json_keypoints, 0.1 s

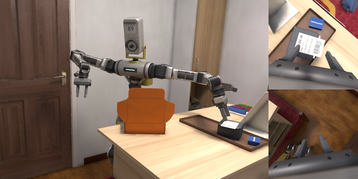R 408 -212 137, 29 12 -95, 38 -92 0, 45. L 237 716 126, 0 41 -91, 100 0 0, 89. Base. Camera 1534 862 507, -85 -49 -20, -51 86 4
{"right": {"points": [373.4, -226.5, 250.6, 395.4, -182.2, 136.5, 420.4, -242.1, 136.5]}, "left": {"points": [237.3, 666.4, 235.3, 291.6, 715.7, 125.9, 183.1, 715.7, 125.8]}, "base": [0.0, 0.0, 0.000]}

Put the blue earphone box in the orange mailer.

{"right": {"points": [373.3, -226.5, 250.7, 395.3, -182.2, 136.6, 420.3, -242.1, 136.6]}, "left": {"points": [235.6, 692.4, 235.4, 290.1, 741.5, 126.0, 181.6, 741.7, 125.9]}}
